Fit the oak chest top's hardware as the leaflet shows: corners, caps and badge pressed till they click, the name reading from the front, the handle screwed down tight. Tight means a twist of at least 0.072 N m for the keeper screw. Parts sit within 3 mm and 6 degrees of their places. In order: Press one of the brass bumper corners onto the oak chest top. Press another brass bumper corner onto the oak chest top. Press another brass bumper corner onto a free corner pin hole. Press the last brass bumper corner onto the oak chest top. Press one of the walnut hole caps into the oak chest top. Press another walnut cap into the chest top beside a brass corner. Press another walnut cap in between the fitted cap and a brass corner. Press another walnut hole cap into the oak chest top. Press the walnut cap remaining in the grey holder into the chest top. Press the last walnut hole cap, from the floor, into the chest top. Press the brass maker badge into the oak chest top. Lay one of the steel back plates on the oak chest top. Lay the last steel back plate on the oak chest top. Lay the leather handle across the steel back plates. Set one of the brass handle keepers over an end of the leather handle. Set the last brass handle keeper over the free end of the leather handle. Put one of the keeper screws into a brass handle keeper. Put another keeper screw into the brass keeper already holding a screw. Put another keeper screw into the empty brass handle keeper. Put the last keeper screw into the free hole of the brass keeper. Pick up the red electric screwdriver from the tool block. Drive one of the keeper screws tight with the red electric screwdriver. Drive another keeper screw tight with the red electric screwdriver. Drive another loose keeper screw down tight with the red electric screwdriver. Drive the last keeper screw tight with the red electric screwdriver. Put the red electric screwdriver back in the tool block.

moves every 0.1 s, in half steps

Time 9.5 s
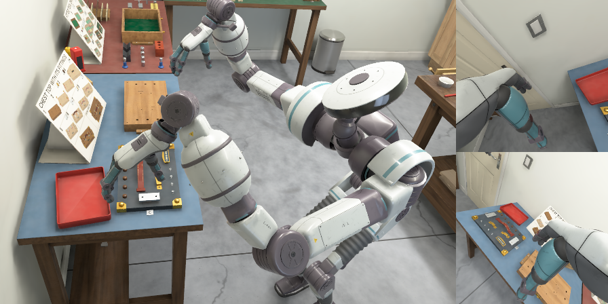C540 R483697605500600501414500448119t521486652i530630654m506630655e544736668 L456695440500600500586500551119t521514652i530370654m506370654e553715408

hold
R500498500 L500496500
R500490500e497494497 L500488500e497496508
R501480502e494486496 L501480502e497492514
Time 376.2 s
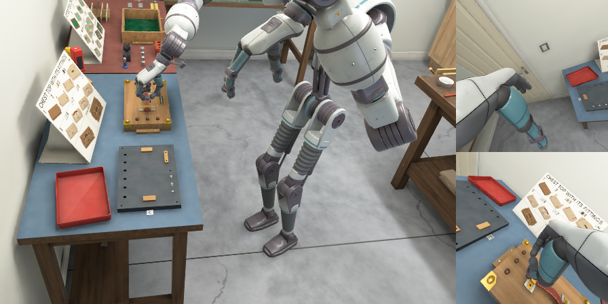C540 R436746622499600500411499454000t524545633i527567636m509554584e483666745 L525625463500600500586500550119t521514652i530370654m506370654e624655472

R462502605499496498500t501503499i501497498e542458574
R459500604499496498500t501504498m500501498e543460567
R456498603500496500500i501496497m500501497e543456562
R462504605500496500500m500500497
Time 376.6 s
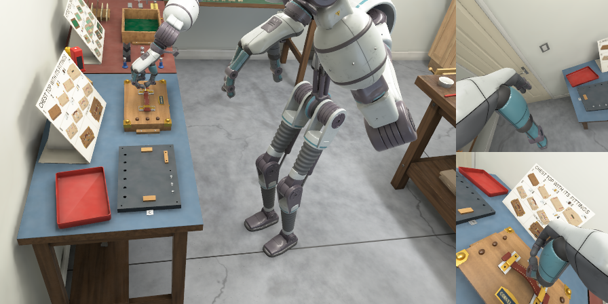C540 R428746642500600499413499451000t524545633i528567636m509555584e491658760 L525625463500600500586500550119t521514652i530370654m506370654e624655472

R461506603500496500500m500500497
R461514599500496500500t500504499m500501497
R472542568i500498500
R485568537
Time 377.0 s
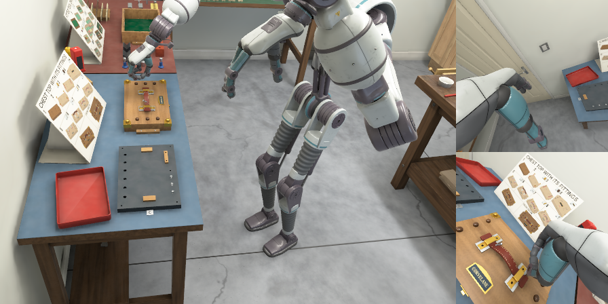C540 R420750664500600499414499448000t524548632i528565634m509556579e498652768 L525625464500600500586500550119t521514652i530370654m506370654e624655472

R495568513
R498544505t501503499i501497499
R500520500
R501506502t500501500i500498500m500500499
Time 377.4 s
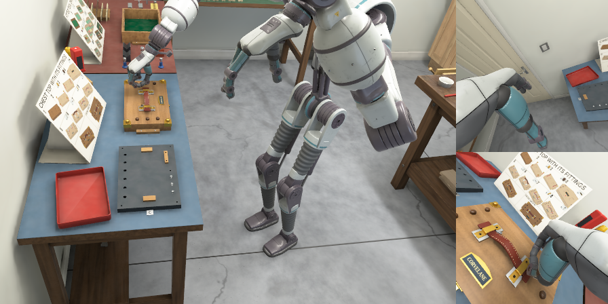C540 R419760666500600499414500448000t524548633i528564635m509556579e497656766 L525625463500600500586500550119t521514652i530370654m506370654e624655472

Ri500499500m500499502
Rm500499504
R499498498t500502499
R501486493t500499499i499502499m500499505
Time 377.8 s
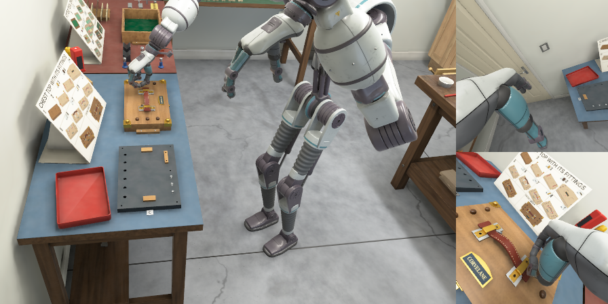C540 R419760666500600500414499448000t524548633i528565635m509555582e497656766 L525625463500600500586500550119t521514652i530370654m506370654e624655472

R506474482t500495500i499508500m500500507
R519478453t500492501i498512500m500500508
R532488421t500493501m500500503e472516468
R539498401m500500503
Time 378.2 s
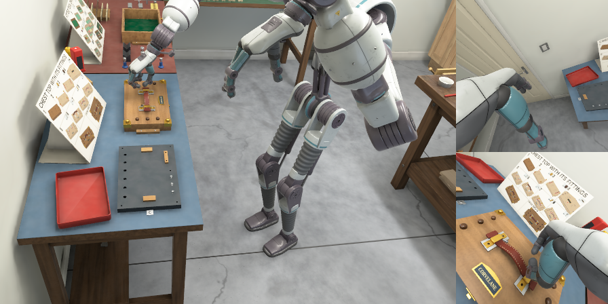C540 R423756657500600499414499449003t524541634i527575635m509555590e495657764 L525625464500600500586500550119t521514652i530370654m506370654e624655472

R538500393m500500502
R541502392m500500503
R542502393
R543500395
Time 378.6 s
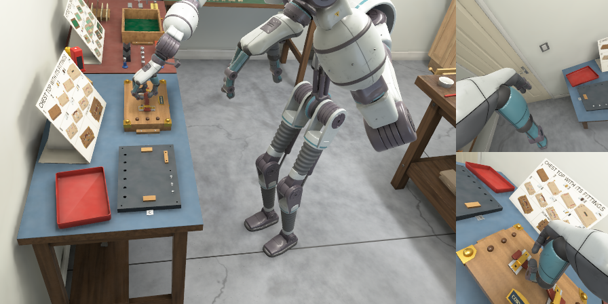C540 R431757637500600500414500448006t524540634i526577635m509554592e487666752 L525625463500600500586500550119t521514652i530370654m506370654e624655472

R542500393e462540429
R542502393e461538423
R540500392e466540419
R542500393e471542415
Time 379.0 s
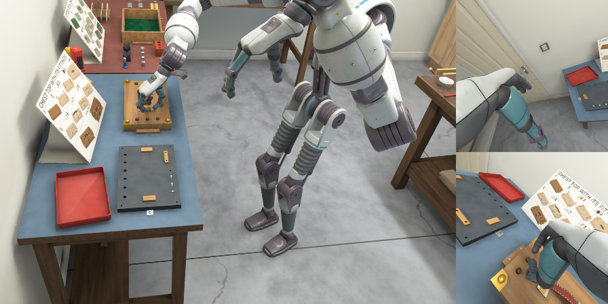C540 R440757612500600500414500449006t524539634i526577635m509554593e480675736 L525625463500600500586500550119t521514652i530370654m506370654e624655472

R542500393e472540412
R543504395e474540407
R540500394e478538405
R542498393500500500500e482534401
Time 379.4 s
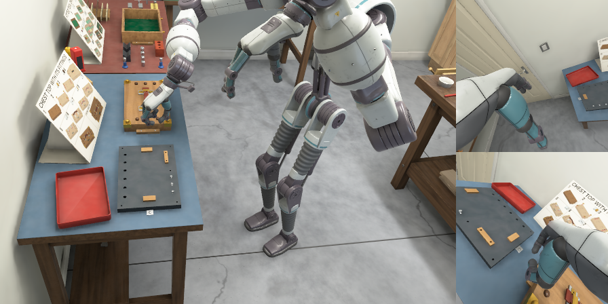C540 R448757592500600500414500449006t524540634i526577635m509554593e474683717 L525625463500600500586500550119t521514652i530370654m506370654e624655472

R543502395e488534399
R543502395e492530397
R542502393e495528394
R542500393e498526392
